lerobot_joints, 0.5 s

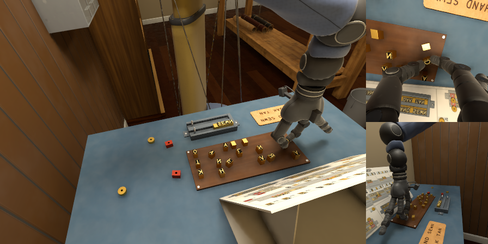R joints 0 85 -33 104 -59 -13 61, 457 -693 39, 0 0 -100, 76 65 0, 64, tips 0 -16 177, 15 16 178, -15 125 156. Torso joints 885. Base. Camera 353 -1179 528, -34 65 -68, 92 38 -10
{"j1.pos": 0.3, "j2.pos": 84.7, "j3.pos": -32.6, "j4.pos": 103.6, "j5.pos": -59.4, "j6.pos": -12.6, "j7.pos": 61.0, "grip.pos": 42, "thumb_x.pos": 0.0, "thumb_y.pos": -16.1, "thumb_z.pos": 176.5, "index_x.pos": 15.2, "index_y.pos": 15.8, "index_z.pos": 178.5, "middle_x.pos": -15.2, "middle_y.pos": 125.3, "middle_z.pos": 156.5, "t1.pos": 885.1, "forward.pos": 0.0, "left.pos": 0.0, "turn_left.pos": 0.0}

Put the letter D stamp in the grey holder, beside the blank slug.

{"j1.pos": -2.8, "j2.pos": 94.6, "j3.pos": -35.0, "j4.pos": 110.7, "j5.pos": -52.6, "j6.pos": -8.4, "j7.pos": 58.2, "grip.pos": 32, "thumb_x.pos": 0.0, "thumb_y.pos": -8.7, "thumb_z.pos": 173.5, "index_x.pos": 15.2, "index_y.pos": 3.9, "index_z.pos": 174.0, "middle_x.pos": -15.2, "middle_y.pos": 126.6, "middle_z.pos": 155.5, "t1.pos": 885.3, "forward.pos": 0.0, "left.pos": 0.0, "turn_left.pos": 0.0}
